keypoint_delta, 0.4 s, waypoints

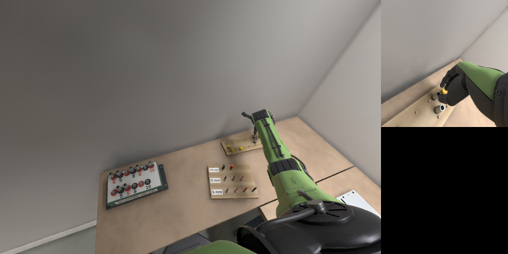R 391 671 557, 2 100 1, 75 -2 66, 18, tips 15 30 125, 23 63 125, 6 63 125, -10 40 66. Base. Head -17 49. Camera 755, 0 75 66, 100 0 0

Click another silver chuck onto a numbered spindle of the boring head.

R500535500505500503494500501t500500500i500499500m499499500r500500498 B500500500 E501500
